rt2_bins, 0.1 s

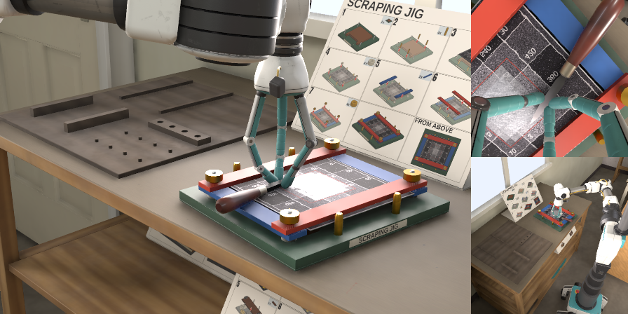R 441 -465 49, -3 0 -100, 11 99 0, 6, tips 0 -14 199, 2 4 199, -8 4 199. Base. Camera -529 -984 508, 79 49 -36, 52 -85 0

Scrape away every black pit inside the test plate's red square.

0 120 107 128 128 128 85 255 128 128 128 128 128 128 128 128 128 128 128 128
